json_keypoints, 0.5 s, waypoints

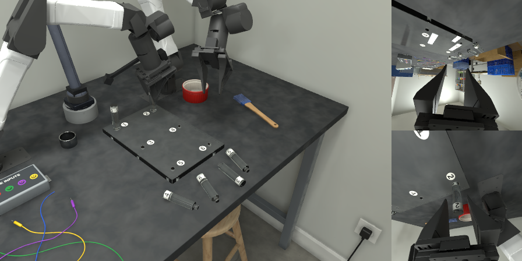R 149 163 73, 7 34 -94, -98 21 0, 44. L 324 246 131, 40 -63 -67, 89 45 11, 44. Camera 865 -375 597, -56 58 -60, 71 71 2
{"right": {"points": [139.9, 121.9, 185.5, 179.9, 155.8, 72.9, 117.6, 169.5, 73.0]}, "left": {"points": [276.6, 321.5, 211.4, 352.5, 260.2, 134.7, 295.9, 231.8, 127.8]}}

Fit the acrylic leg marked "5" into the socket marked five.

{"right": {"points": [190.3, 89.4, 264.2, 235.2, 117.4, 151.8, 175.5, 139.5, 151.6]}, "left": {"points": [283.7, 318.7, 211.6, 359.4, 262.0, 131.2, 304.3, 231.4, 125.8]}}
